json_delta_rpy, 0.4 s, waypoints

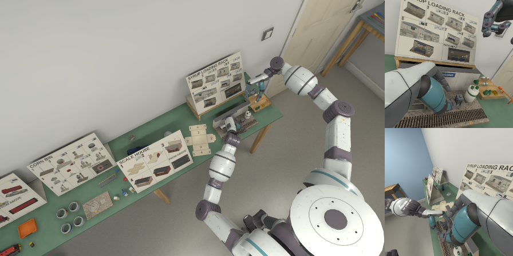R 647 -455 1127, -45 54 -71, 76 65 1, 26, tips 22 26 153, 22 90 154, 9 54 93. L 637 -350 938, -5 -71 -71, -99 11 -4, 13, tips 21 -34 153, 23 -81 154, 9 -54 93. Base. Camera 257 333 2392, 35 -26 -90, -65 -76 -4

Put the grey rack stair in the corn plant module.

{"right": {"position": {"x": -0.8, "y": 7.7, "z": -2.2}, "rotation": {"roll": -0.9, "pitch": -0.4, "yaw": -1.0}, "grip": 0.21, "thumb": {"thumb_x": 0.0, "thumb_y": 2.0, "thumb_z": 0.0}, "index": {"index_x": 0.0, "index_y": -2.0, "index_z": 0.0}, "middle": {"middle_x": 0.0, "middle_y": 0.1, "middle_z": -0.3}}, "left": {"position": {"x": 0.4, "y": 8.2, "z": 5.0}, "rotation": {"roll": -0.1, "pitch": 0.3, "yaw": -0.3}, "thumb": {"thumb_x": -0.2, "thumb_y": 0.1, "thumb_z": 0.0}, "index": {"index_x": -0.1, "index_y": 0.0, "index_z": 0.0}, "middle": {"middle_x": 0.0, "middle_y": 0.5, "middle_z": -1.1}}}
